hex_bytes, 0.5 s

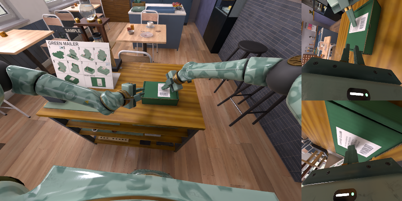R 83 461 452, -50 82 28, 32 48 -82, 0. L -48 402 367, 54 46 70, -4 85 -52, 14. Base. Head 6 53. Camera 1346, 0 80 61, 100 0 0

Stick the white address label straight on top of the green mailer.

6EC8FA733800800800FFF65D7AD68E800800800DEF800800800800800
